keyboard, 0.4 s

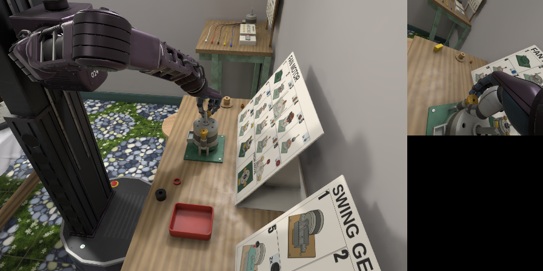R 13 468 695, -1 100 -1, 75 1 66, 18, tips 11 24 104, 20 53 105, 5 56 105, -8 34 48, -18 34 44. Base. Camera 578, 0 63 78, 100 0 0

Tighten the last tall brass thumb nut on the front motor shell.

> d1 r1 s1 e41 x14 thumb 0 3 -1 index 0 -2 -1 middle 0 -2 0 ring 1 0 1 little 0 0 1
